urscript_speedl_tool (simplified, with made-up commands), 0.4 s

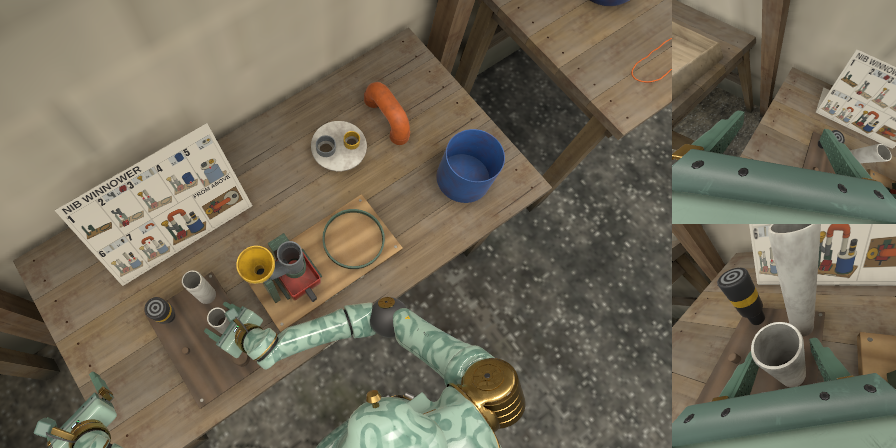R -296 1418 245, -68 60 42, 53 0 85, 70. L -525 1171 39, -57 64 51, 66 -2 75, 106. Base. Camera 1495, 0 94 33, 100 0 0

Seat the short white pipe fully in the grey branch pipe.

right: speedl(in_tool([0.000, 0.000, 0.006, 0.00, 0.00, 0.00]), a=5)
right: rq_move(93)
left: speedl(in_tool([0.000, 0.000, 0.000, 0.00, 0.00, 0.00]), a=5)
left: rq_move(9)
set_base([0.000, 0.000, 0.000])
